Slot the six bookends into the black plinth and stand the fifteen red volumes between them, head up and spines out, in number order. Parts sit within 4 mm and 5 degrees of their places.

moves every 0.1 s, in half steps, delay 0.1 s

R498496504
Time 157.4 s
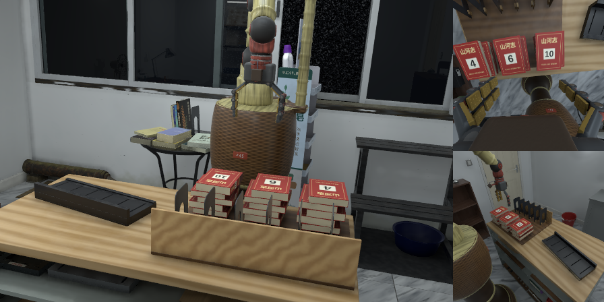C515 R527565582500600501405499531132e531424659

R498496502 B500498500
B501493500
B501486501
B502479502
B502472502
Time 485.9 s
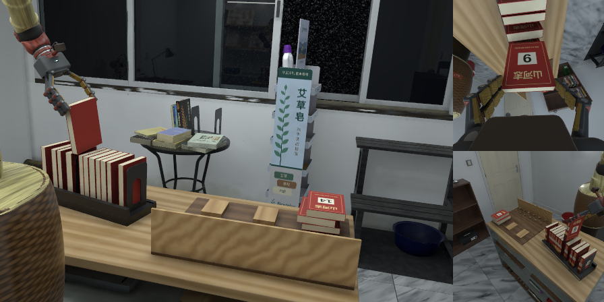C515 R387560581561577481546485588113e362445508

R511502493
R509502493
R507504493
R504508496
R500512498
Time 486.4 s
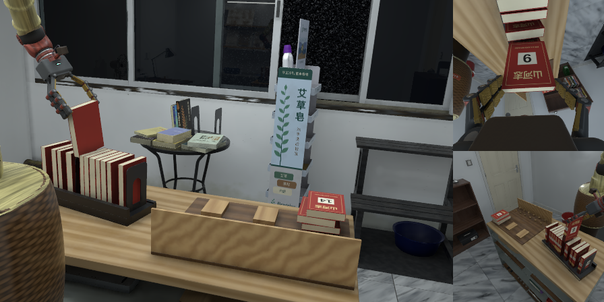C515 R388562580561577481545485588113e363445508

R498514498
R500508498
hold
hold
R502494496
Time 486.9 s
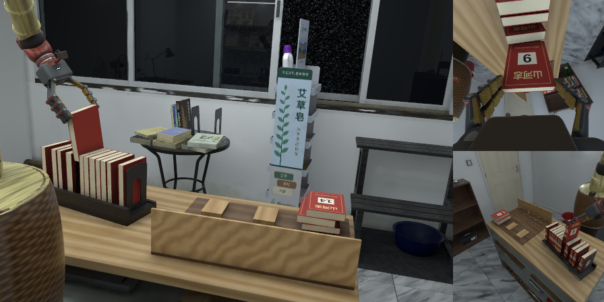C515 R388565580561577481545485588113e363446509

hold
R500500498
R500504498
R498516498
R498530500
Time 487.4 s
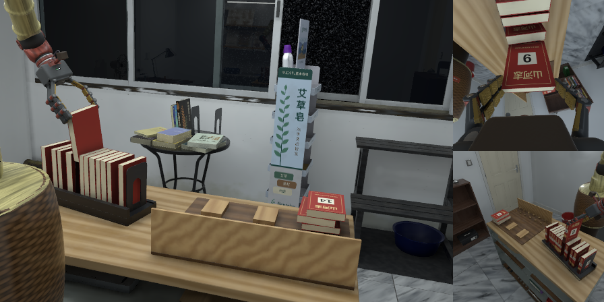C515 R388566580561577481545485588113e362447510

R496550500
R498566500
R498578498
R500584498
R502582498
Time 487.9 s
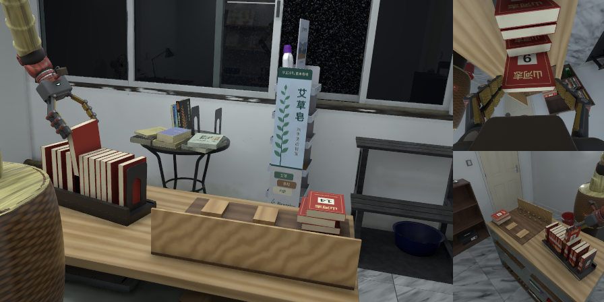C515 R387583581561577481546485588113e360458518

R502572496
R502554496
R502538496
R502522498
R502510498
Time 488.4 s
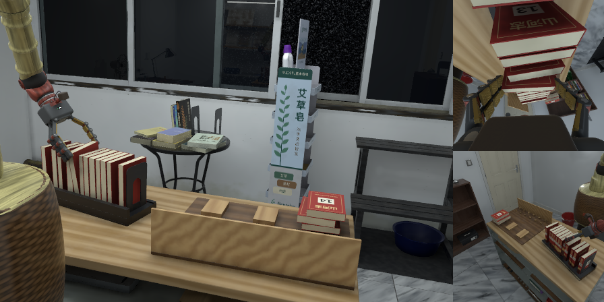C515 R387598580561577481546485588113e359466523

R502502498
hold
hold
R502498498500500500511
hold
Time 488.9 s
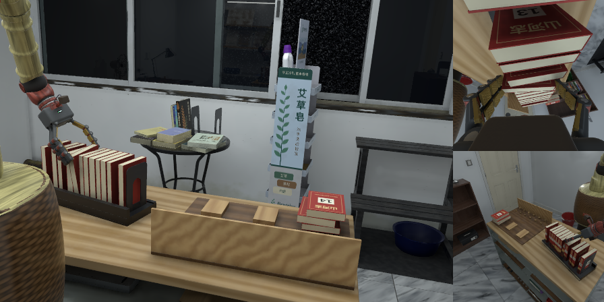C515 R387600581561577481545485588113e359467523

hold
R502496496
hold
hold
hold
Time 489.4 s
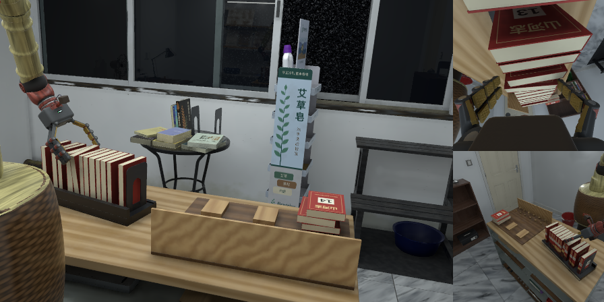C515 R387600581561577481545485588124e359467523

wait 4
R504496502
R507496505496500502500
R511494511490500505500
R513492515485500509500
R513490513485500509500
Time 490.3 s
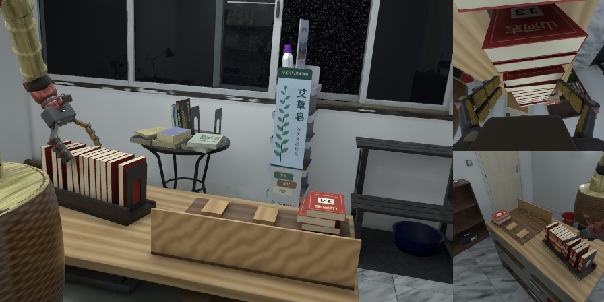C515 R388599583558578477546492589124e361469525

R511490507487500507500
R504492502
hold
hold
R502492498500500500504
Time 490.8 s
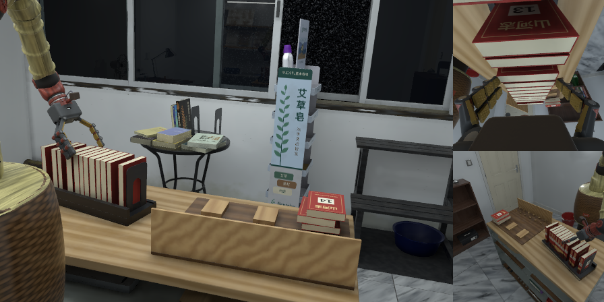C515 R389599584556578472546499589124e363471527

R504486498
R504476498
R506468495502502500500
R515462493506508501500
R529458487510514503500
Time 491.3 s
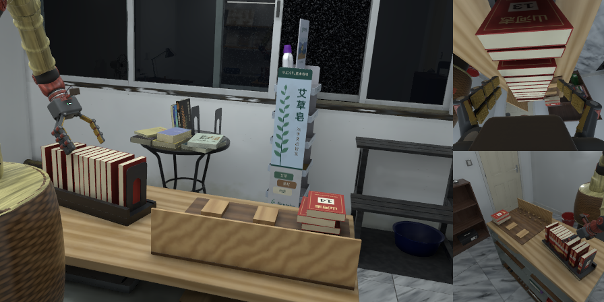C515 R390593584555578472548498588128e364467525

R549458483516524502500
R562464478520532504500
R582472472525542506500
R593478467529550507500
R601484464533558507500
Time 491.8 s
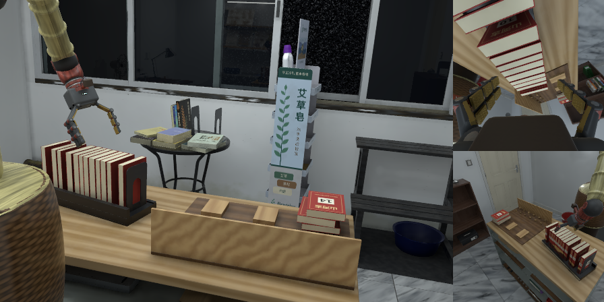C515 R407586579544586472572485568128e378455518

R603488464533560507500
R603490464531562507500
R603492464527562506500
R601494466527564506500
R601500464525564506500
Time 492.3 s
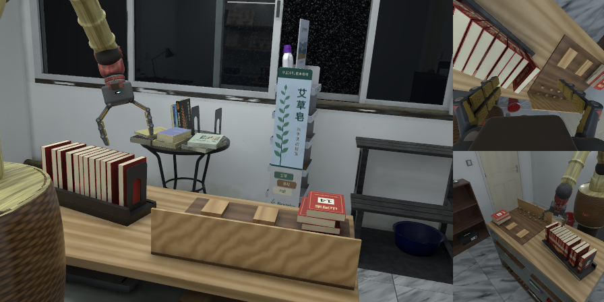C515 R430584571527594477595478522128e393449510

R601502464523564506500
R599506464521564506500
R597510469520566504500
R595514469518566504500
R593514467516566504500
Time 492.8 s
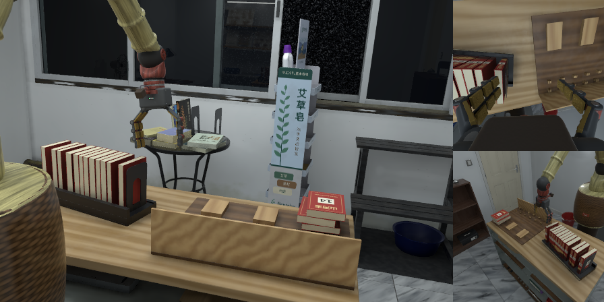C515 R457587563509599486589485457128e414448501

R591514467516566504500
R591512467518566504500
R591514469518566504500
R591512469516566504500
R589514467516566504500
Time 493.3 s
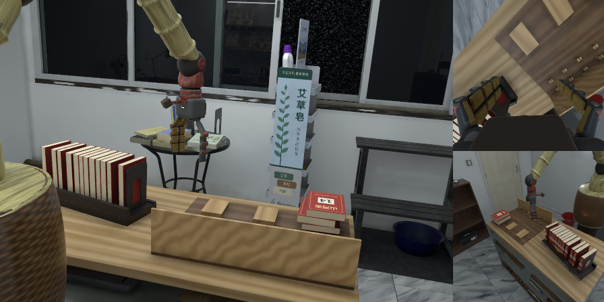C515 R481592555499600498550499413128e431452495

R590512469518566504500
R587514468519566506500
R590512469519566506500
R591512469519566506500
R591512469521564508500
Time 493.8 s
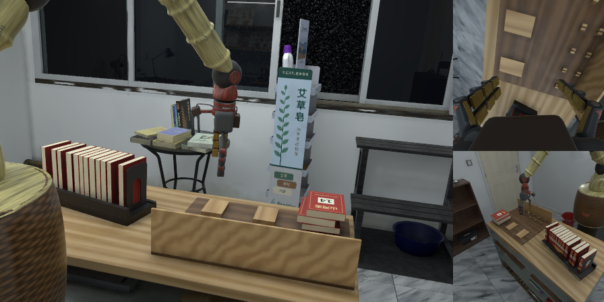C515 R504596548497599515493514401128e445457486

R591512469523564510500
R589514467525564510500
R591512469525562512500
R591512469527560513500
R594512471530560515500
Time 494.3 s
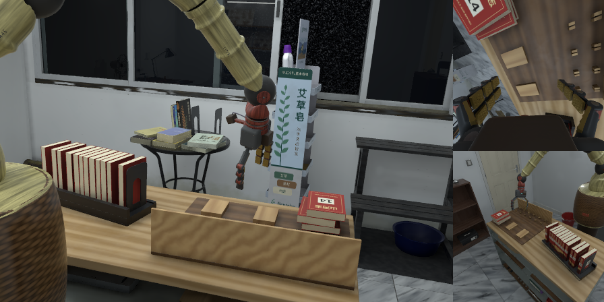C515 R528600541500594535441529425128e458465476

R591516469530560517500
R593516469532558519500
R593516469536556521500
R593516469538552522500
R595516467538550524500
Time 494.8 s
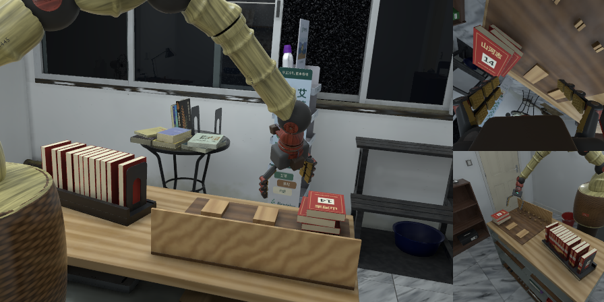C515 R549605534507583555410529467128e469475468

R595516469539548526500
R590516469539544526500
R580514472538540524500
R568510477532532521500
R553506483526526518500
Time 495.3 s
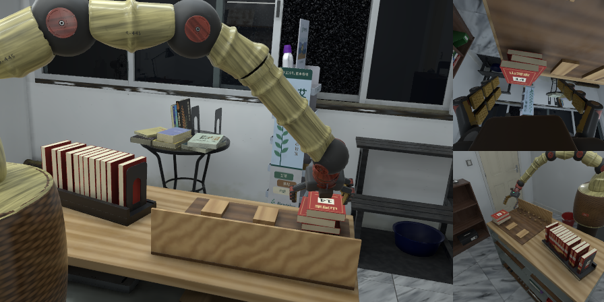C515 R574610526515564576401507513128e482499455

R533502489519518510500
R518500494513510505500
R506498497506504501500
hold
hold
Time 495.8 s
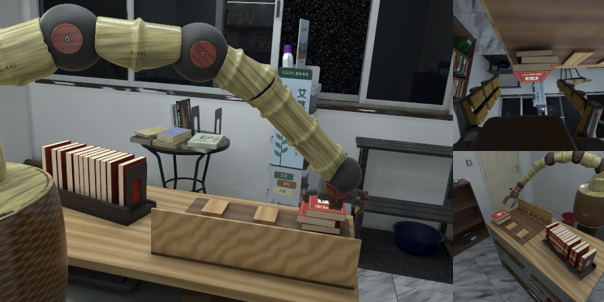C515 R579612525518557580402499522128e485506452

hold
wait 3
R492494501
hold
hold
hold
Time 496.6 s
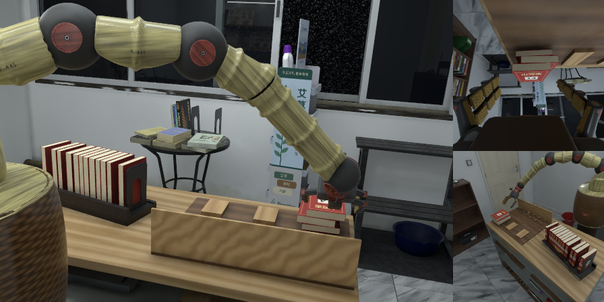C515 R579611525518557580402500522128e484506453

hold
hold
hold
R496494498
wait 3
R496502502
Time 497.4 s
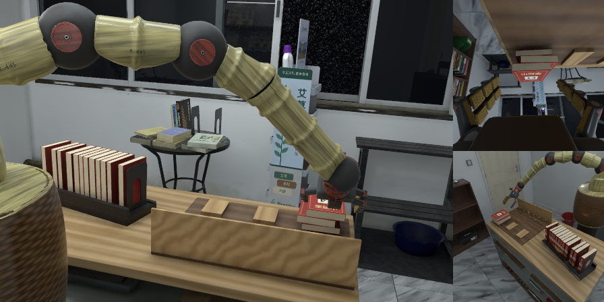C515 R579611525518557580402500522128e484505453

R495510507
R494524517500502500500
R494534523
R493542531
R495540533
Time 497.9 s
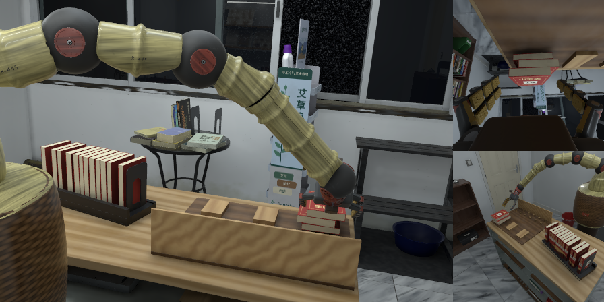C515 R578618529518558580403499522128e485510455

R499530532
R500520526
R502510520
R499506512
hold
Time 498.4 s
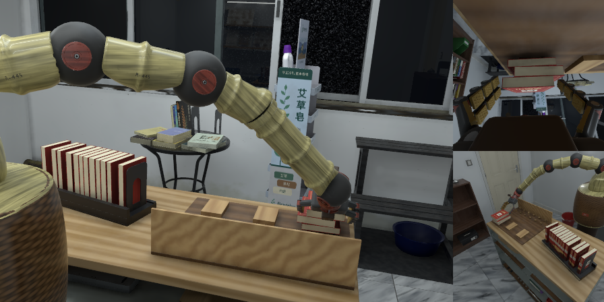C515 R579625536518558580403500522128e485520459

hold
hold
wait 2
R496496498500500500460
R496496498500500500460
R496494498500500500460
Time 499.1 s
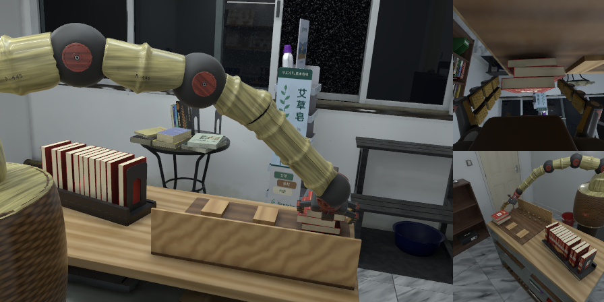C515 R579625536518558580403500523128e485520459

hold
hold
R496496498500500500460
R496496498500500500460
R496496498500500500490
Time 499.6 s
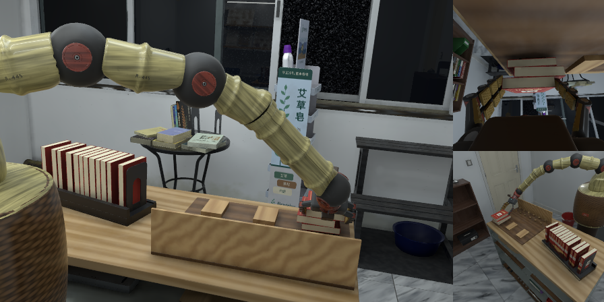C515 R579625537518558580403500523113e485520459

R496496498500500500490
R496496498500500500490
R496494498498500500500
R496490500496500500500
R498482500490500501500
R498474502484500504500
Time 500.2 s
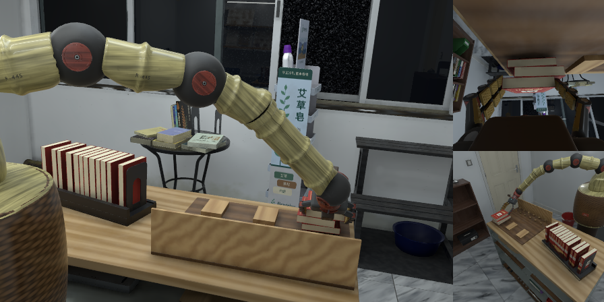C515 R579625537518559579403500523113e484518460

R497464506478500504500
R497458508474500504500
R497446510470500505500
R497438510471500507500
R489432513472498505500
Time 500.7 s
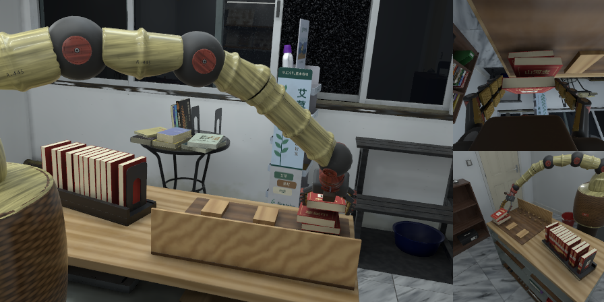C515 R579616538515575564403500523113e482506466

R477432514476496504500
R459434516480492500500
R444436519484490500500
R424438521488486497500
R406446525488484497500
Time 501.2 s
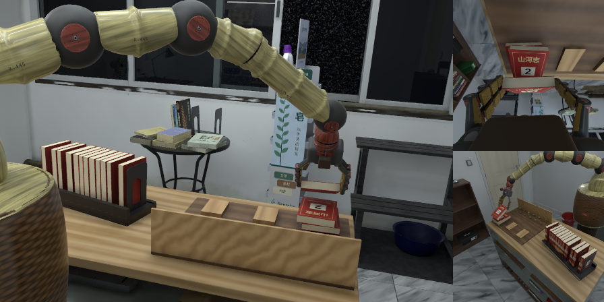C515 R573604542511586550402502519113e478493472

R394452528487480495500
R388454531485480495500
R384456531486480497500
R384456531486480497500
R384458531486478497500
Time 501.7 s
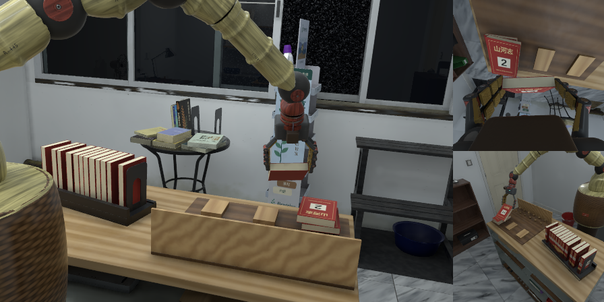C515 R545592550508592539400508502112e461467479

R386456531486478497500
R384456529486478497500
R384456529485480495500
R384456531485480495500
R384456531486480497500
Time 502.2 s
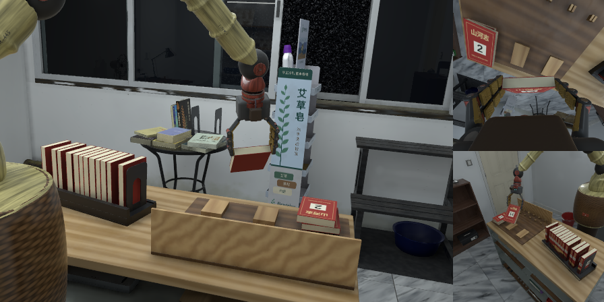C515 R518583558507596527402512483112e444452485

R386458531486480497500
R386458531486480497500
R384458529486480497500
R384456529486480497500
R386456529486478497500
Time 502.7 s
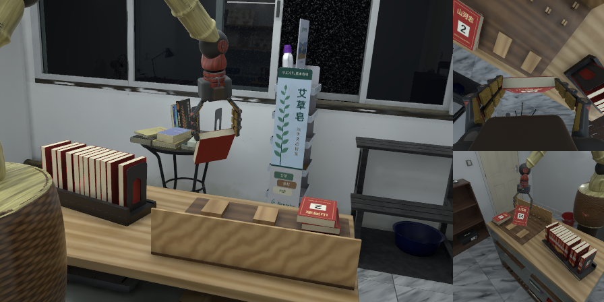C515 R490573566507599515407512465112e427442489

R386456531486478497500
R386458531486480497500
R386458529485480495500
R386456529487480495500
R384456529488480497500
